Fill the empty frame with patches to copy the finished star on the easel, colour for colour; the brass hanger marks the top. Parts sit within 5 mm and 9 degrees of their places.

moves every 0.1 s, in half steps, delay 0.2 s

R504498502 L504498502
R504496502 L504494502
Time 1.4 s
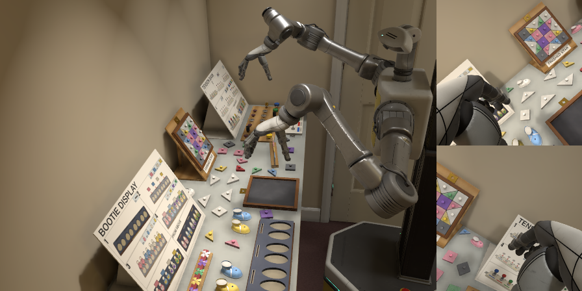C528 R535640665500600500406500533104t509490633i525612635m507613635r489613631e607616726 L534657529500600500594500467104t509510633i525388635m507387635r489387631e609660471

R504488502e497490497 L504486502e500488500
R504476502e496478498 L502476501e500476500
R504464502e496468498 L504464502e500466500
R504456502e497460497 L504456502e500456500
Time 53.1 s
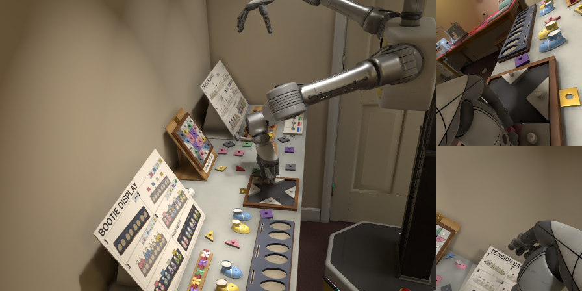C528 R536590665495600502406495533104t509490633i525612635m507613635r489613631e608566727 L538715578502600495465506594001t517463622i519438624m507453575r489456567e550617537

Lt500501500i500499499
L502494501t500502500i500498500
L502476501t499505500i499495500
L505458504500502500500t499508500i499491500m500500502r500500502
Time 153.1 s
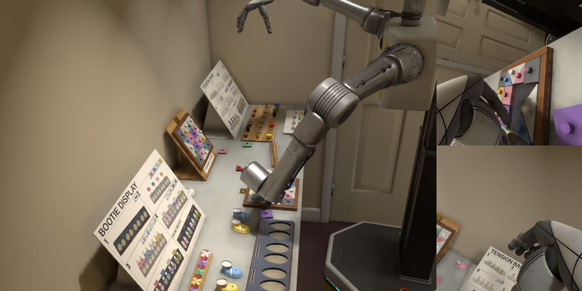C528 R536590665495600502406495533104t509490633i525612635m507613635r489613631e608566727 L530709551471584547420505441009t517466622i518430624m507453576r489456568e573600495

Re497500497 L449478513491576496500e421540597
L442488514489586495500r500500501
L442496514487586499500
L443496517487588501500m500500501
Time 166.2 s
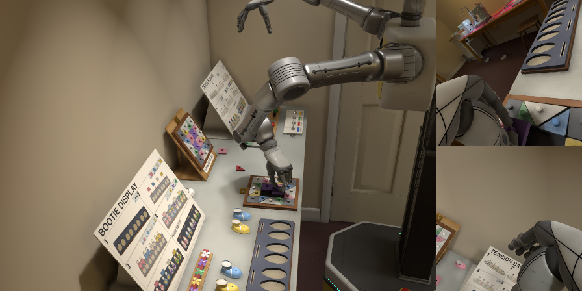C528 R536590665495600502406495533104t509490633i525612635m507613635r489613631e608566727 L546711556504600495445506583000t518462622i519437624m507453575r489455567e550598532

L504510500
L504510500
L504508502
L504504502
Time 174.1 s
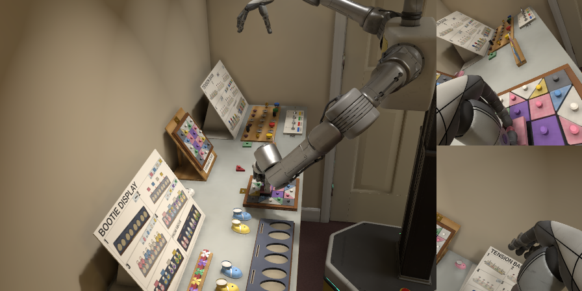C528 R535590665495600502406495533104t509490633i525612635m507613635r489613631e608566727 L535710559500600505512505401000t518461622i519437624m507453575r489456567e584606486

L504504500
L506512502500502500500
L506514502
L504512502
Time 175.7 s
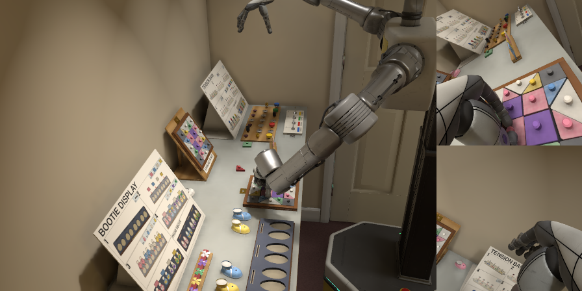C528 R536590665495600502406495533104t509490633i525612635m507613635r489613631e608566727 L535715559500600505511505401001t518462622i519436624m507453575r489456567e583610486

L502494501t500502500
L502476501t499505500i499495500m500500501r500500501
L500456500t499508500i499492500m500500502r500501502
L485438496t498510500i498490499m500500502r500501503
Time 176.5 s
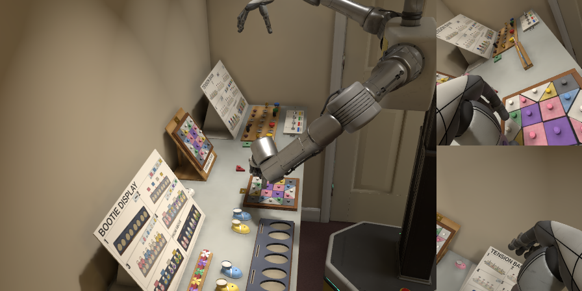C528 R536590665495600502406495533104t509490633i525612635m507613635r489613631e608566727 L528698556499600505511505401024t515477622i517421623m507453579r489457570e584600486

L424426478t499504503i500497502e476484520
L444446484e480494517
L465466489t500501501
L486482496
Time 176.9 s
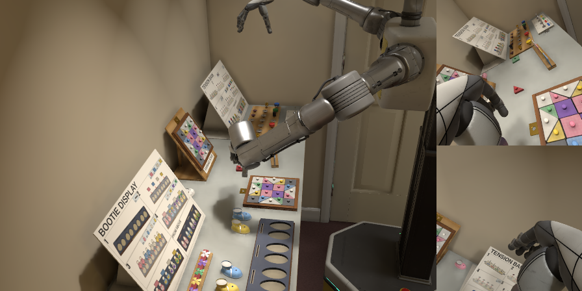C528 R535590665495600502406495533104t509490633i525612635m507613635r489613631e608566727 L512683552500600506511506401034t514484625i516415626m507453580r489456571e580595489

L497492501
hold
hold
hold
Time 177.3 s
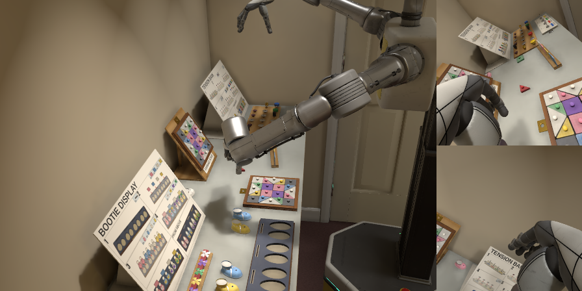C528 R536590665495600502406495533104t509490633i525612635m507613635r489613631e608566727 L510681551500600505511505401034t514484626i516415627m507453580r489456571e579594490

hold
hold
hold
hold
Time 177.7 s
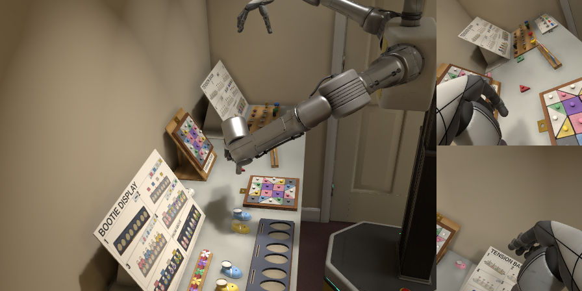C528 R536590665495600502406495533104t509490633i525612635m507613635r489613631e608566727 L510681551500600505511505401034t514484626i516415627m507453580r489456571e579594490

hold
hold
hold
hold
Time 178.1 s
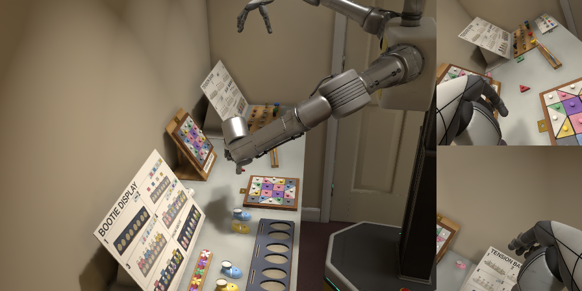C528 R536590665495600502406495533104t509490633i525612635m507613635r489613631e608566727 L510681551499600505511505401034t514484626i516415627m507453580r489456571e579594490

done
